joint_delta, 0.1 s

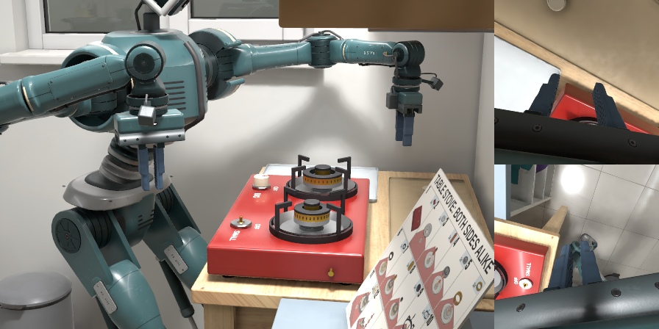R joints 89 89 -70 120 -80 106 -107, 328 -403 237, 1 0 -100, -65 -76 -1, 12. L joints 95 58 -91 83 -87 94 -117, 508 369 176, -1 0 -100, 61 -79 0, 46. Torso joints 326. Base. Camera 1103 -1388 602, -49 83 -26, 86 51 -1

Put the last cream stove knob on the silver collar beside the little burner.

R500499500500500501500500 L463497495390479462377500 B500500500
